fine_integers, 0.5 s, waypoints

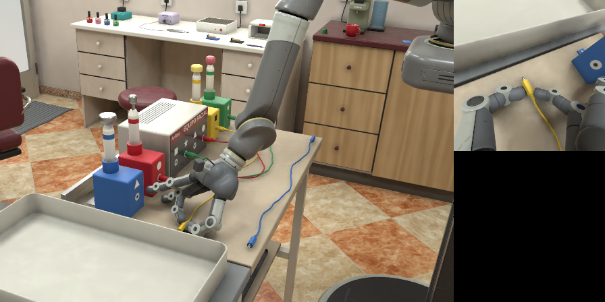R 542 530 9, 37 54 -75, 89 -44 12, 14, tips 0 -20 157, 30 125 157, 0 17 160, -30 121 160. Camera 77 1376 651, 36 -83 -42, -91 -42 5
54192,52995,907,-22738,-14860,-9406,1355,0,-1954,15740,3034,12472,15702,0,1731,15991,-3034,12141,15996

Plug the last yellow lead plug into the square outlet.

54210,52960,742,-22746,-14868,-9399,0,0,-1528,15658,3034,12272,15902,0,941,15810,-3034,12226,15907
